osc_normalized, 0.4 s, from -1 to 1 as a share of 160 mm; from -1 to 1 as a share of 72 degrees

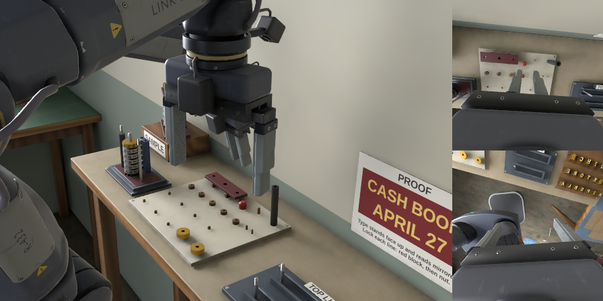R 232 -306 300, 0 0 -100, 0 -100 0, 110. L 580 -82 125, 24 -8 -97, -32 -95 0, 23. Camera -198 -657 567, 72 56 -41, 62 -79 0

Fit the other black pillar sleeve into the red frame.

[0.000, -0.003, -0.001, 0.000, 0.000, 0.000, -1.00, 0.014, -0.432, -0.073, 0.000, 0.000, 0.000, 0.58]
